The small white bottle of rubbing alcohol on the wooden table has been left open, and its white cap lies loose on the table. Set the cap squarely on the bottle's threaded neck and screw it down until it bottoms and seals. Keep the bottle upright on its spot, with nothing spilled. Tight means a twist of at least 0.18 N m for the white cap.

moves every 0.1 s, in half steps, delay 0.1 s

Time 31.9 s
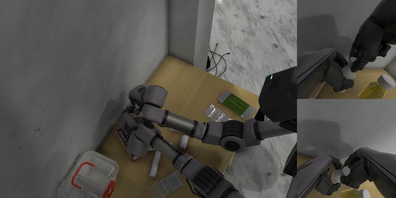C557 R478870474500600500435500576023t515528624i522566625m505565625r488542556l472539552e566841423 L478882473540557572587501451038t515480624i523427625m505427625r488457555l472460551e540833376

R500500500500394500500t500498500i500502500m500504500
R500500500498394499500i500502500
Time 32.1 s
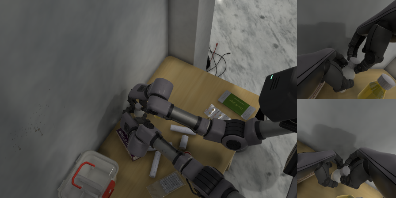C557 R478870474500600501412500548024t515528624i522568625m505566625r488542556l472539552e569843427 L478882473540557572587501451038t515480624i523427625m505427625r488457555l472460551e540833376

R500498500497396501500m500502500
R502498501497396501500t500498500r500499502l500500501
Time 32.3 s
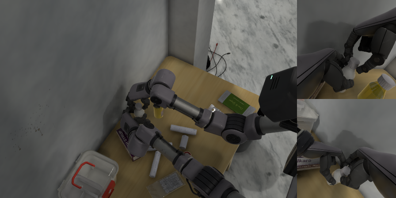C557 R478870474501600501401501512027t515526624i522569625m505569625r488542556l472539552e569842434 L478882473540557572587501451038t515480624i523427625m505427625r488457555l472460551e540833376

R503498499497404501500r500499505l500499504
R501496498497436501500i500499500r500499505l500499505
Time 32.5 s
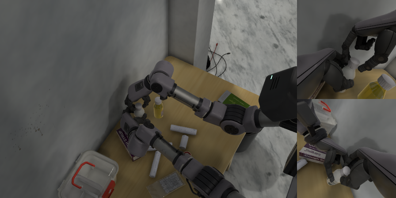C557 R478870474500600501403501476029t515526624i523570625m505569625r488541557l472539552e568838441 L478882473540557572587501451038t515480624i523427625m505427625r488457555l472460551e540833376

R501496498497474501500r500499506l500499505
Rr500500505l500499504
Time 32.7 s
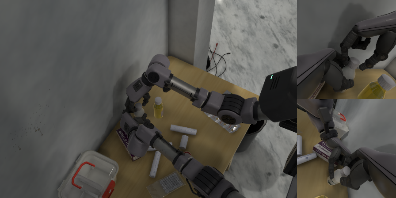C557 R478869474500600501413500451030t515525624i522570625m505569625r489540561l473538555e566831446 L477881473540557572587501451038t515480624i523427625m505427625r488457555l472460551e540833376

hold
Ri500501500r500500502
